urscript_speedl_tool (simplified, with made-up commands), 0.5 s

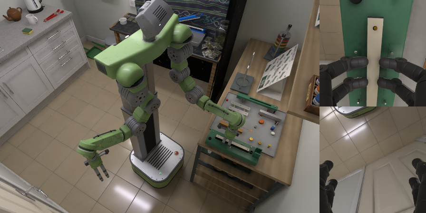R -402 1198 487, 0 100 0, 55 0 -84, 126, tips 18 -74 147, 18 74 147, -18 74 147, -18 -74 147. L 409 1270 690, -1 100 0, 49 0 87, 15, tips 18 16 130, 18 -14 130, -18 -15 130, -18 15 130. Base. Camera 1341, -3 79 62, 100 4 0

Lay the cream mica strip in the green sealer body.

right: speedl(in_tool([0.000, 0.000, 0.000, 0.00, 0.00, 0.00]), a=5)
right: rq_move(0)
right: set_thumb([0.000, 0.000, 0.000])
right: set_index([0.000, 0.000, 0.000])
right: set_middle([0.000, 0.000, 0.000])
right: set_ring([0.000, 0.000, 0.000])
left: speedl(in_tool([0.000, 0.000, 0.013, 0.00, 0.00, 0.00]), a=5)
left: rq_move(232)
left: set_thumb([0.000, 0.000, 0.000])
left: set_index([0.000, -0.004, 0.003])
left: set_middle([0.000, -0.003, 0.001])
left: set_ring([0.000, 0.005, 0.002])
set_base([0.000, 0.000, 0.000])
